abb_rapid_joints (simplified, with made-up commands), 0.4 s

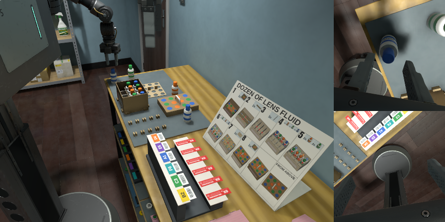R joints 151 -3 -146 91 -27 60 -172, 520 -82 563, 0 0 -100, 0 -100 0, 110. L joints 85 109 -122 99 -54 -4 -16, 148 680 139, 0 0 -100, 100 -6 0, 44. Torso joints 886. Base. Camera 599 -632 730, -7 81 -58, 100 9 1
T_ROB_R: MoveAbsJ [150.8,-3.2,-146.1,91.2,-27.3,59.6,-172.5], v10, fine, tool0;
T_ROB_R: g_MoveTo 110.0;
T_ROB_L: MoveAbsJ [85.4,109.4,-121.9,99.2,-54.1,-3.8,-15.6], v10, fine, tool0;
T_ROB_L: g_MoveTo 43.8;
Set_torso [885.8];
Set_base [0.0,0.0,0.0];

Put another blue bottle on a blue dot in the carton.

T_ROB_R: MoveAbsJ [150.8,-3.2,-146.2,91.1,-27.3,59.7,-172.5], v10, fine, tool0;
T_ROB_L: MoveAbsJ [88.4,106.4,-131.2,96.2,-47.5,-3.7,-15.5], v100, fine, tool0;
T_ROB_L: g_MoveTo 33.8;
